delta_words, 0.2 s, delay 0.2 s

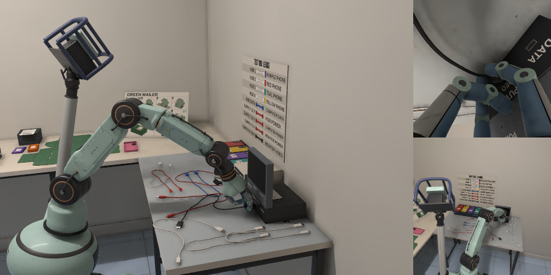R 129 686 1281, 40 91 11, 88 -41 23, 20, tips 0 28 100, 8 8 144, -12 7 145. Base. Camera 710, -1 30 95, 100 2 0

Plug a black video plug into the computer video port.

R right 2 up 2 away 1 tipaway 0 open 16t500500502i512513502m493504502 B500500500
